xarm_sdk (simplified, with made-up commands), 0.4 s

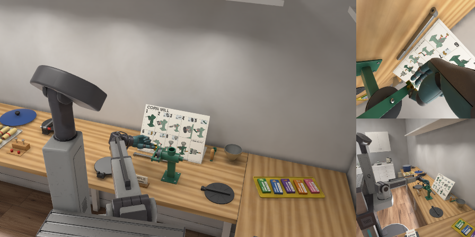R 731 41 148, -6 -100 -5, 87 -3 -49, 19, tips 14 28 122, 24 64 123, 6 61 123, -8 29 65, -18 31 57. Base. Camera -830 -231 1285, 86 8 -51, 12 -99 5
arm.set_servo_cartesian([731.3, 40.7, 148.1, -95.5, 60.2, 171.8])
arm.set_gripper_position(176)
arm.move_thumb(14.0, 28.0, 121.7)
arm.move_index(23.8, 63.7, 122.5)
arm.move_middle(6.1, 60.7, 123.1)
arm.move_ring(-7.8, 28.6, 65.2)
arm.move_little(-17.8, 30.6, 57.4)
base.move(0.0, 0.0, 0.0)

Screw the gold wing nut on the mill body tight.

arm.set_servo_cartesian([733.6, 44.6, 147.0, -98.5, 59.9, 170.2])
arm.set_gripper_position(427)
arm.move_thumb(15.0, 17.0, 121.7)
arm.move_index(23.9, 79.9, 122.8)
arm.move_middle(6.1, 77.6, 123.2)
arm.move_ring(-8.5, 30.4, 73.2)
arm.move_little(-17.9, 31.4, 67.9)
base.move(-0.1, -0.1, 0.0)
